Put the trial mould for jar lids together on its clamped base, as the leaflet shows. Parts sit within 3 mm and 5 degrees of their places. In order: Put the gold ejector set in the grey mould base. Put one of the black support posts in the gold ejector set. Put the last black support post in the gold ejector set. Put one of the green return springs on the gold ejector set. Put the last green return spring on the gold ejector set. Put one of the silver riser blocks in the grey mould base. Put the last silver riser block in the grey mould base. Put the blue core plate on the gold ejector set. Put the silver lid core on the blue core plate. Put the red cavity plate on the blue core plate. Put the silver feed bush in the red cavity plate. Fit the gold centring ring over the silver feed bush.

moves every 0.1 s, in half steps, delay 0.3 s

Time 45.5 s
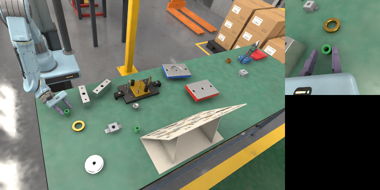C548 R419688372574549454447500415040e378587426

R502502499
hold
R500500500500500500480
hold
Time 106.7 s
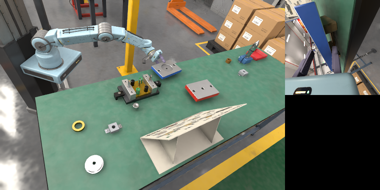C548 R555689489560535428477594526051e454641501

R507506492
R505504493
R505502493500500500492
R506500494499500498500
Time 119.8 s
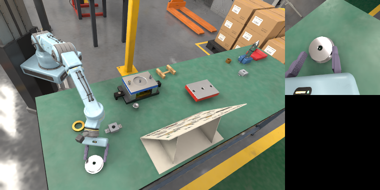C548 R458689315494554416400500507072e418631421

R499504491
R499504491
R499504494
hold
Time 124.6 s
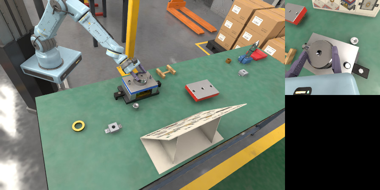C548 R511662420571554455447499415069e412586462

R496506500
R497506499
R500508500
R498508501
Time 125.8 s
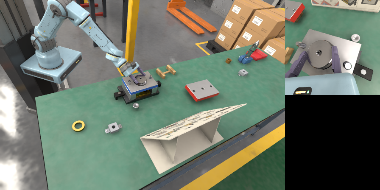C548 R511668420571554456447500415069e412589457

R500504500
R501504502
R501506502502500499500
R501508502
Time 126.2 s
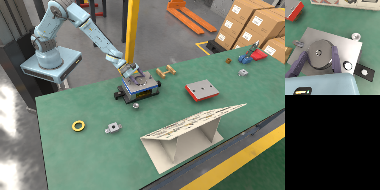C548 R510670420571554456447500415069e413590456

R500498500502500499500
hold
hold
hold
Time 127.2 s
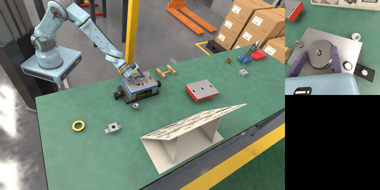C548 R510670420572554455447500415069e413590456

R478470522502502499495
R489468541500504500500
R509476560501508502489
R533492573501514502500
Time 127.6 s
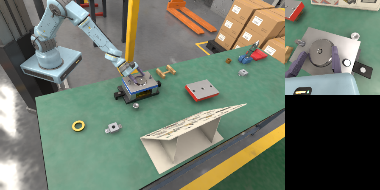C548 R508667421571554455447500415072e412588457

R550502579499518503488
R562508584499518503500
R562506587498518501488e556534553
R560504583500518500500
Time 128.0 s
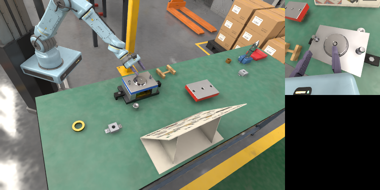C548 R512663435567555451440501420055e413584469

R561506585500518500490
R561512585500518500500
R558522580500518500500
R557536578498516501500
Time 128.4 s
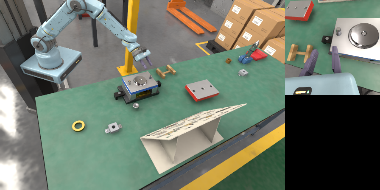C548 R525664453560555442430500429037e425591481

R554546573498514501500
R549556562499514498500
R542560545499512498500
R528554516
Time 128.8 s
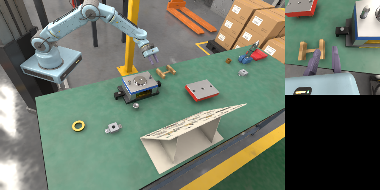C548 R538670470551556434421499438032e437604493

R514540496
R505520493
hold
R500500500
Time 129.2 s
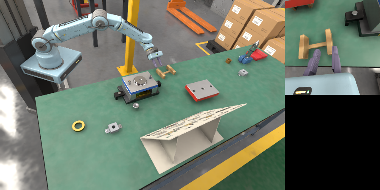C548 R545682477547555431417500444032e447621502

hold
R502502499
R503510494
R507518489
R510520490499500498500
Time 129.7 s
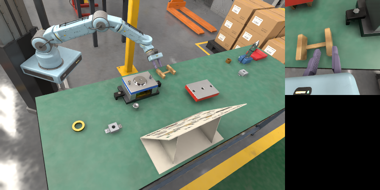C548 R546684477547555431418500443032e448623501

R510518490
R508516491
R507512492
R506510494
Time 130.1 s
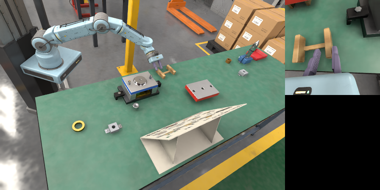C548 R547687475547555431417500444032e449626501

R503510494
hold
hold
R501500502498500501476
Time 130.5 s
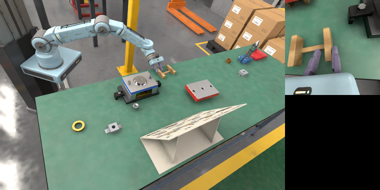C548 R549690474548554431418500443032e450630500

hold
R500500500
hold
hold
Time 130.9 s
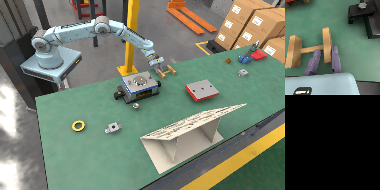C548 R549690473547554431418500443032e451630500

hold
hold
hold
R492496507502504499500
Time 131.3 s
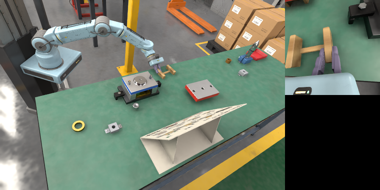C548 R549691473547554430418499443017e451630500

R486492515502510499500
R478492522500512500500e498494513
R475498524498514501500
R473498525500516500500
R474500527500518500500
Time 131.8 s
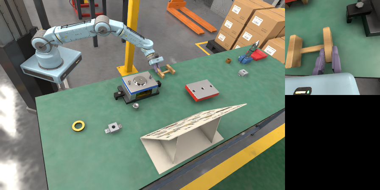C548 R547690475545554429416500446017e450629501

R475500524500518500500
R475502524500516500500
R475500524500516500500
R476500523500514500500
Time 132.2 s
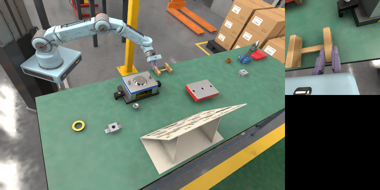C548 R542689480536554424410500456017e449629506

R484506516500510500500
R492508507
R498506501
hold
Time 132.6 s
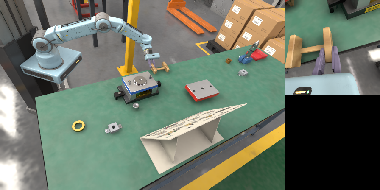C548 R536689485528554421406500467017e449629511

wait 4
R500502500
hold
hold
hold
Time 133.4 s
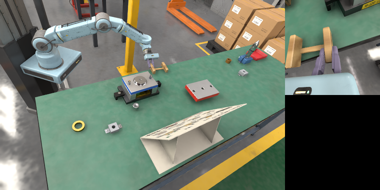C548 R535690486526554420405500469017e449630512

R500500500500500500511
hold
hold
hold
R496494509498500501500
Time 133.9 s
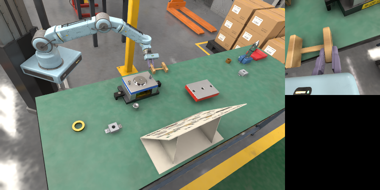C548 R535691486526554420405500469017e449630512

R489482525497498502500
R484472537491494505500
R483470539485490511500
R488478528479486516500
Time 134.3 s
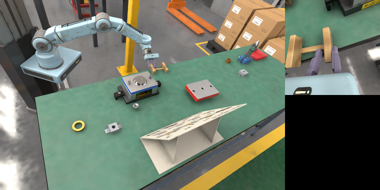C548 R535690486526554420405499469028e449630512

R492486514475482517500
R493494504473480518506
R496496500473480518500
R497496499473480520500
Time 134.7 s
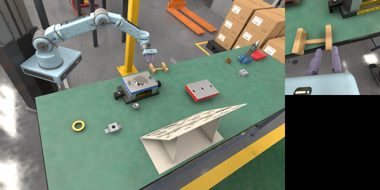C548 R532685494528548417408489462028e446626518

R498498501473480520500
R496498500473480518505
R496496500473480518500e493492511
R496496500473480518500
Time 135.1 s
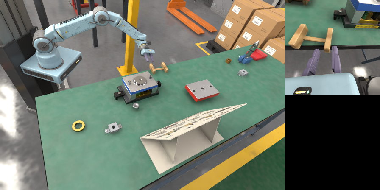C548 R531683494536535413417468453034e444625523

R498498501472480519500
R498498504472480519500
R497500502474480519500
R497500502474480519500
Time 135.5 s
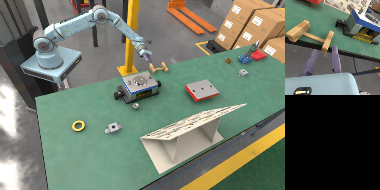C548 R530683494545522413431447451039e442624526

R497500499473480518500
R498502501472480519504
R497502502473480518500
R498502504474480519500e494494506
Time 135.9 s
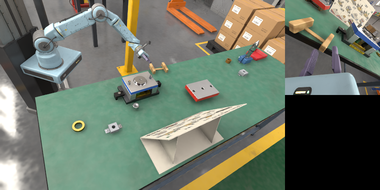C548 R529682495555512417447429454039e440622529

R498502504474480519500
R497502502473480518500
R498504504472480519500
R498504504472480519500
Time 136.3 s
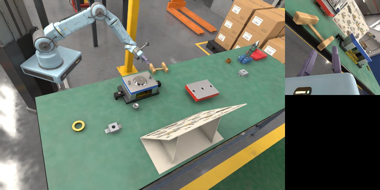C548 R529683495566504425465414464043e438622532

R498504504473480518500
R497504502475480517500
R498506501476482518500
R504508500478484517500
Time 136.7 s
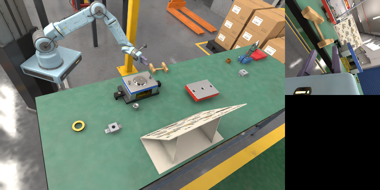C548 R528684496577500436482404479043e437621535

R513512495482488513500
R514512492490492506500
R509506495495496503500
R502502499
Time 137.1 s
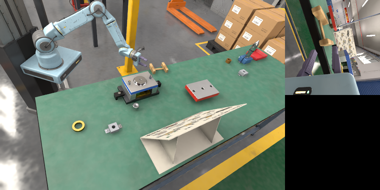C548 R528685496585500447497400496043e436621536

hold
hold
R502500499
R505500497502500499500
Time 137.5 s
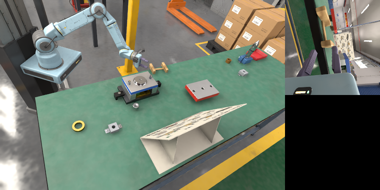C548 R530687495587500450500400501043e437623536

R508500493
R509502492
R510500494
R509500495
R508500493e507502489
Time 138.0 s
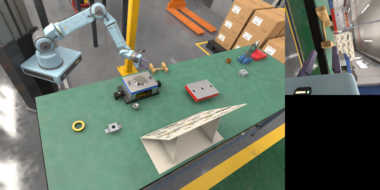C548 R531687494587500450500400500043e438623535

R509500492e507502489
R510500494e507504492
R510500497
R509500495
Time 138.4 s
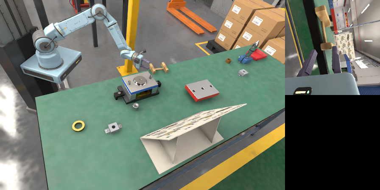C548 R533687493587500450500400500043e439624534

R508500493
R510500494
R510500494
R509502495
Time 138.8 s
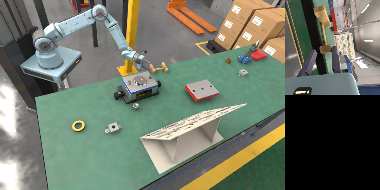C548 R535687492587500450500400500043e440624532

R509502495
R507502496
hold
hold
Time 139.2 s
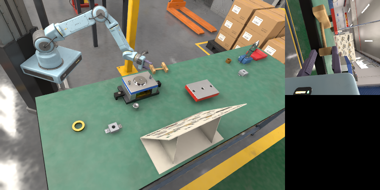C548 R537687491587500450500400500043e441625531

R500502500500502500475
hold
hold
hold
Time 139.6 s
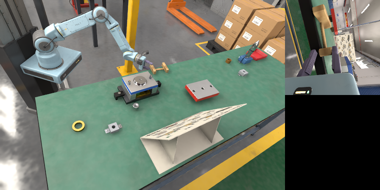C548 R538687490587500450500400501043e441626531

hold
hold
hold
hold
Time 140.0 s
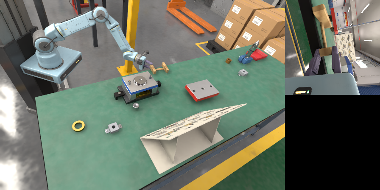C548 R538687490586499449500400501029e441626531

R498498501
R497494502
R493494504
R491498505
R494502506
R497502502500500500510
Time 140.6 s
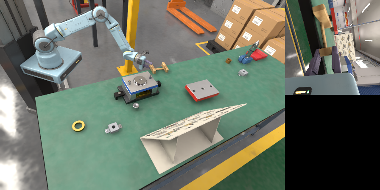C548 R538687490586500449500400501029e441626531

R498502501
hold
hold
hold
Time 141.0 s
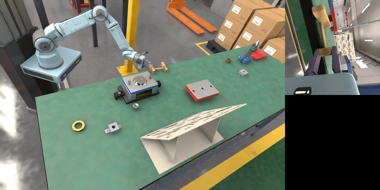C548 R536687491586500449500400500035e440625532

R499498498
R499496498
R505496497
R509498495
R507502496
hold
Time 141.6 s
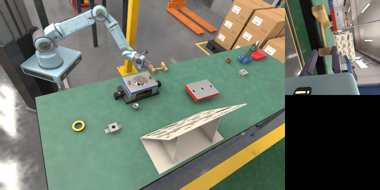C548 R536686491586500449500400500039e440625532

R501502502
R500502500501500497479
hold
R500500500500500500500
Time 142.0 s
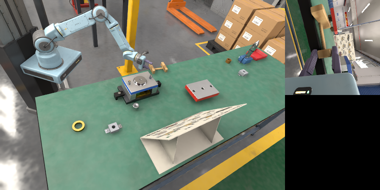C548 R538687491586500449500400501039e441625531

hold
hold
hold
hold
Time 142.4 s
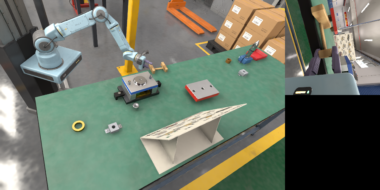C548 R538687491586499449499400500029e441626531

hold
R500476500
R502452499503500498500
R504440491516502495500
R511444482526504492500
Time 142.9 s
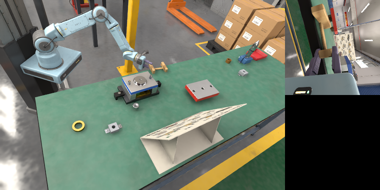C548 R538687491586500449500400500029e441626531

R515452478531504489500e495460455
R517464477534504487500
R517474477534504487500
R517478477535504489500
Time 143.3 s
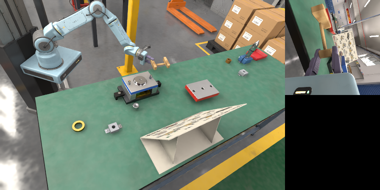C548 R539674488585502448495401487029e438617527

R517480477535504489500
R516482475535504489500
R517488477533504490500
R517488474534506487500
